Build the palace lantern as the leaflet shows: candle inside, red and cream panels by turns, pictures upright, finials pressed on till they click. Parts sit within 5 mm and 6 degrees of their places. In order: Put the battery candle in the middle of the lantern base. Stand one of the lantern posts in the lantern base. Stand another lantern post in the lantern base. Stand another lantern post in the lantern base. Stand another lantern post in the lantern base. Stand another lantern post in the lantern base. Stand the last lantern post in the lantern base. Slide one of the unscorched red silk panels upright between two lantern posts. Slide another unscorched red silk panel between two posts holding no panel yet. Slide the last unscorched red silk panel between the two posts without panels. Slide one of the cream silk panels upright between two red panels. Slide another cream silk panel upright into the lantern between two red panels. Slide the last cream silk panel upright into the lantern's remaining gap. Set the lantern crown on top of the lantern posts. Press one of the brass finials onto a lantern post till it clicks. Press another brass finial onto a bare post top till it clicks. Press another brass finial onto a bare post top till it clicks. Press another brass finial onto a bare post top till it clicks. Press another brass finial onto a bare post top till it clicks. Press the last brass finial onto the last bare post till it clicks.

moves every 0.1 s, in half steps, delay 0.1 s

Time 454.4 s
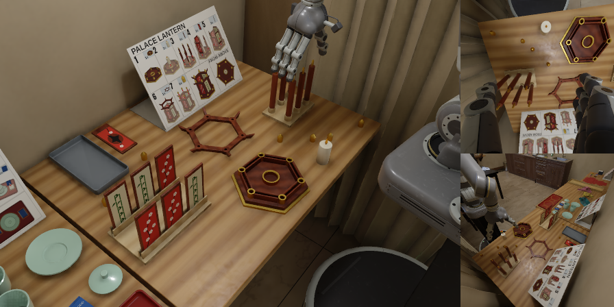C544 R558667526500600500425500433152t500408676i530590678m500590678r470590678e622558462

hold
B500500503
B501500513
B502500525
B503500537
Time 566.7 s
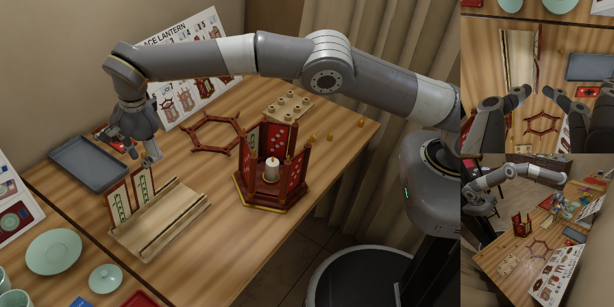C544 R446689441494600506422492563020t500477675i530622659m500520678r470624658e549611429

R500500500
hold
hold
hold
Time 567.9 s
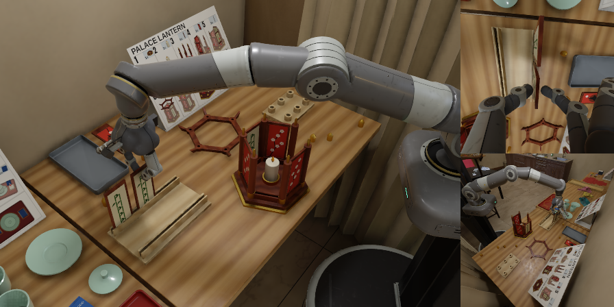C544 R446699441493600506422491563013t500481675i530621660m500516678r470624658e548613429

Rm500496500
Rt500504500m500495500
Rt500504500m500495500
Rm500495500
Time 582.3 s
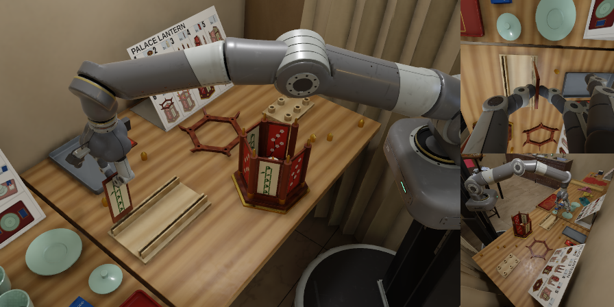C544 R436689434494600506426491566001t500485675i530598675m500510678r470600674e538605423

Ri500499500r500495502 B478501446
B480501450
B486501464
Ri500497501r500499501
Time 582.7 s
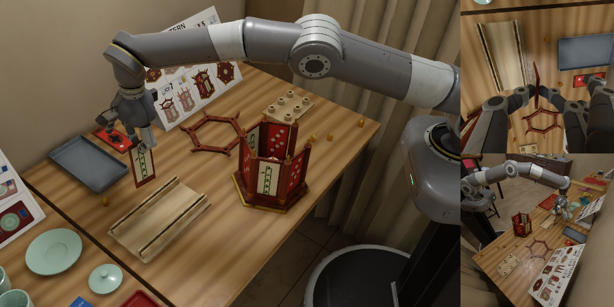C544 R446689460494600506434491575001t500485675i530597675m500510678r470596676e546605438

R498500494
hold
hold
hold
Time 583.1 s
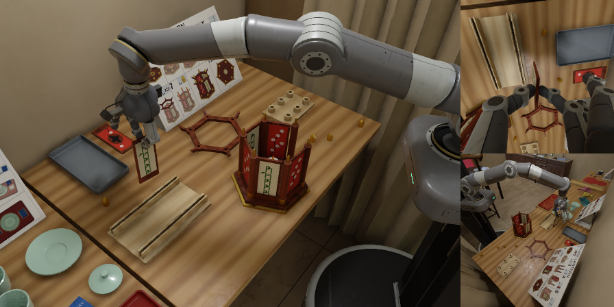C544 R446689460494600506435491575001t500485675i530595676m500510678r470595677e546605438

R500500502
hold
hold
hold
R504486502500498500500
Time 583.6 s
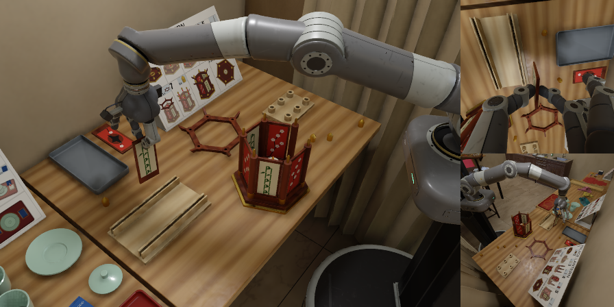C544 R446689460494600506434491575001t500485675i530595676m500510678r470595677e546605438

R512470506500496500500
R532458518500492500500
R556458532500488500500
R576464544500484500500
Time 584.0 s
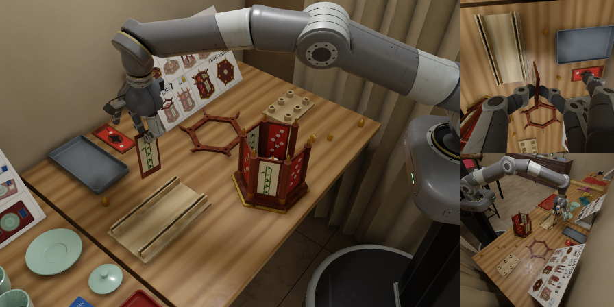C544 R453682464493600506430491571001t500485675i530594676m500510678r470595677e552592438

R590474550500482498500
R598484554500480498500
R604492558500478498500
R608498560500476498500
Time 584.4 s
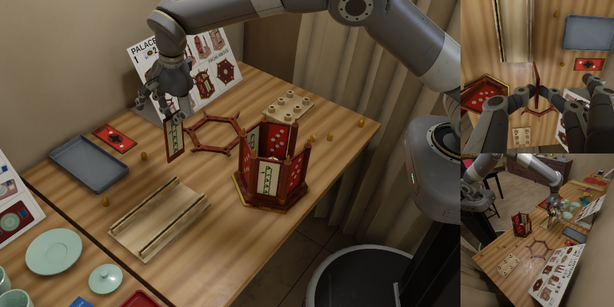C544 R471678474492600505421491561001t500485675i530594676m500510678r470595677e566572442

R608500562500474498500
R606500562500474498500
R608498562500472498500
R608498560500472498500
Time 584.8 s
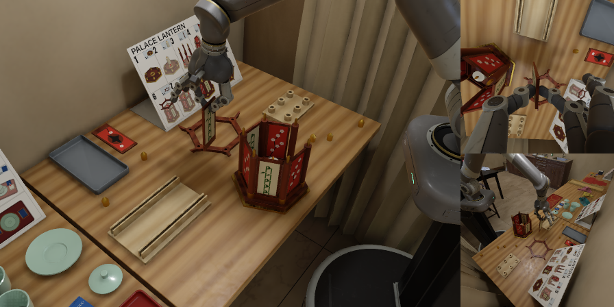C544 R498678489491600504409490540001t500485675i530594676m500510678r470595677e582560449

R608500558500472498500
R610500558498472498500
R610500556498472498500
R612500548500472498500
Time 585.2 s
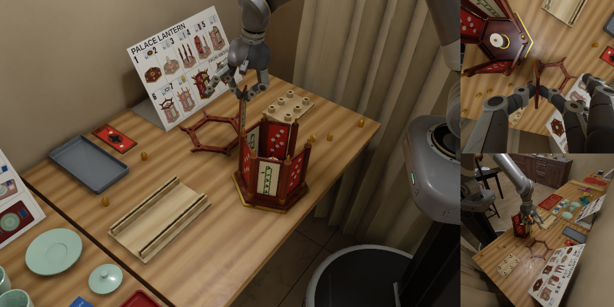C544 R520678501491600502403490522001t500485675i530594676m500510678r470595677e596553455

R616500542500472498500
R618498528500472498500
R616500512500474500500
R598500482500476500500
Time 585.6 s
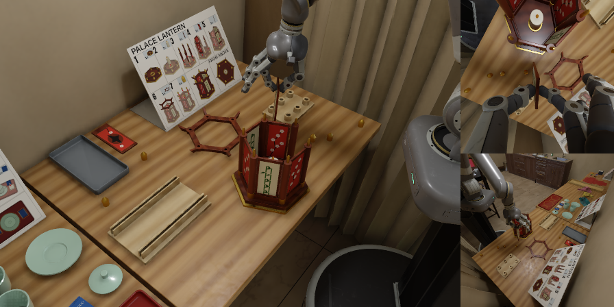C544 R549678508490599500401490498001t500485675i530594676m500510678r470595677e611547454

R574500450500480498500
R546500418500480496500
R522500392500480498500
R508510384500480498500
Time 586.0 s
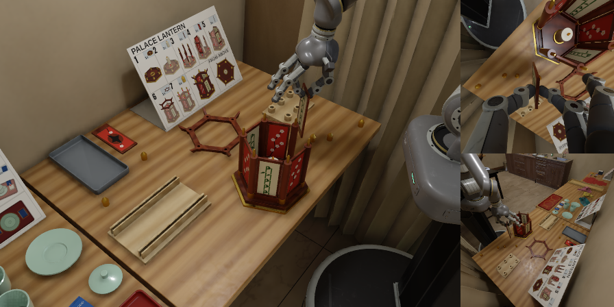C544 R560678492490599499402490482001t500485675i530594676m500510678r470595677e622542444

R502522392500482498500
R494532424498488498500
R488538460498494500500
R490528484498496500500
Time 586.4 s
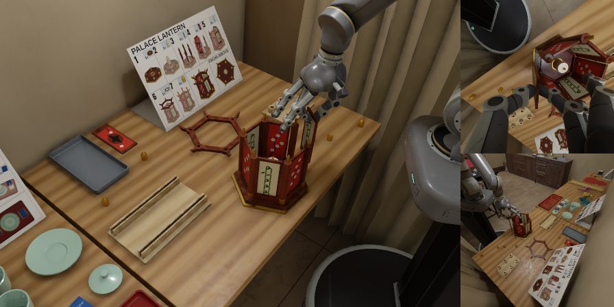C544 R560684474491600498404491472001t500485675i530594676m500510678r470595677e622542441

R496512496
hold
hold
R488504496
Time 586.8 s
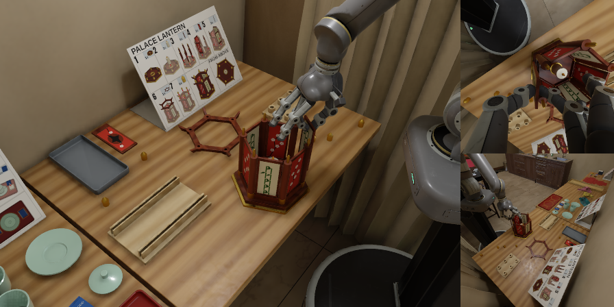C544 R559686474491600497405491471001t500485675i530594676m500510678r470595677e620542442

R476510492
R476516492
R482520494
R492522496
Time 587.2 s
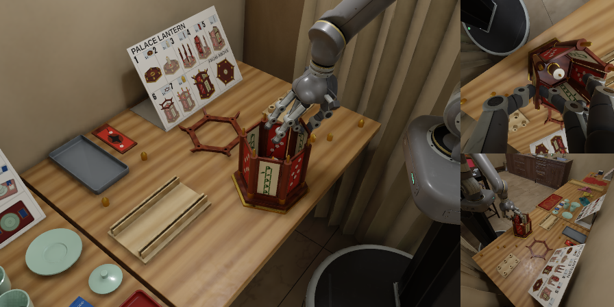C544 R555689472492600497405491471001t500485675i530594676m500510678r470595677e615544445

R498520500500502502500
R500520500
R500520500
R500520500
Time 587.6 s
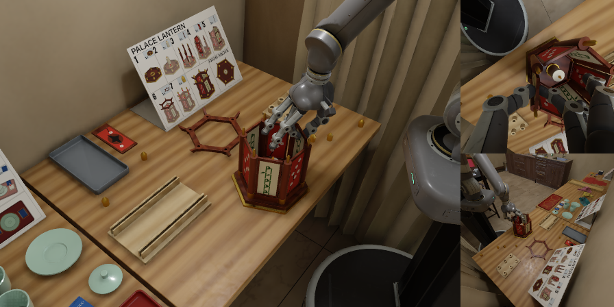C544 R554693472491600497404490472001t500485675i530594676m500510678r470595677e611545447

R500518500
R502510500
hold
hold
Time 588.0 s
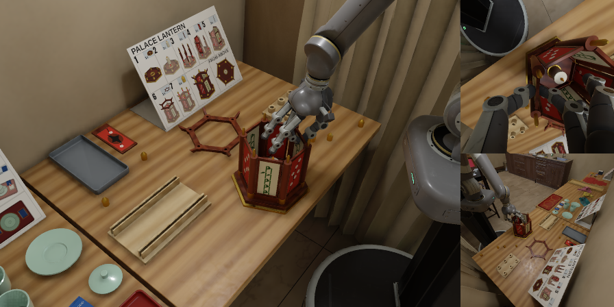C544 R554696472491600497404490472001t500486675i530594676m500510677r470595677e610546448

hold
Rt500503499m500495498
Rt500499500m500499500
Rt500498500m500501500
Rt500497500m500503500
R500502500t500496500m500504500
Rt500495500i500509496m500507500r500508496
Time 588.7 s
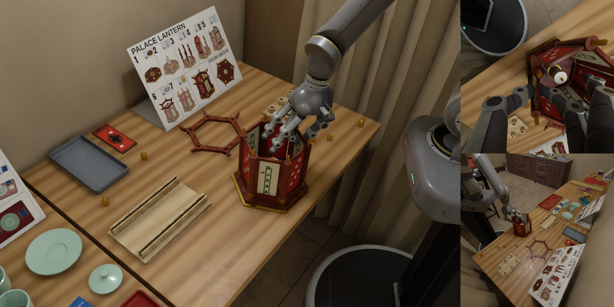C544 R554697472491600497404490472008t500482675i530595676m500513678r470595677e610546448

Ri500519490r500517491
Rt500498500i500520489r500521487
Ri500516489r500519486
Ri500510492m500501500r500514489
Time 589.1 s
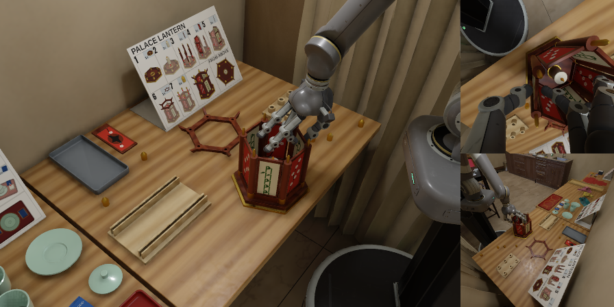C544 R554697472491600497404490472016t500479675i530614666m500518678r470615665e610546448

R500490500t500491500i500508493m500509500
R500474500t500483500i500507494m500518500r500505496
R496452502t500475500i500505496m500525500r500502498
R492428506500498498500t500472500m500527500
